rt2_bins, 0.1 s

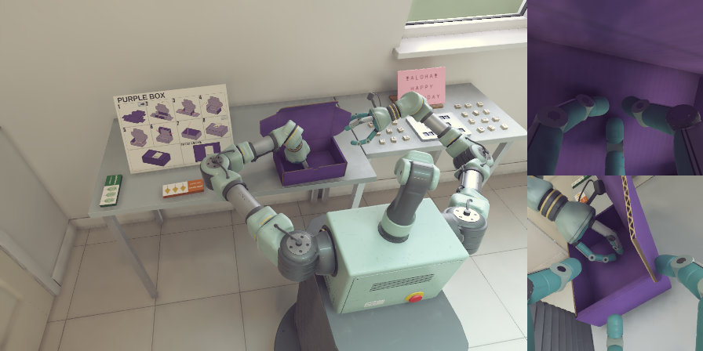R 566 -117 944, 7 90 -44, 49 -41 -77, 78, tips 0 -45 147, 44 25 147, -39 23 147. L 563 63 821, 33 -32 -89, 62 -63 46, 15, tips 0 16 146, 13 -8 147, -13 -8 147. Base. Camera -358 354 1724, 69 -10 -72, -16 -99 -2

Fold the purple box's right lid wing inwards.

0 123 139 128 129 127 112 121 128 128 128 128 128 128 128 128 128 128 128 128 128 128 128 189 128 128 128 128 128 128 128 128 128 128 128 128
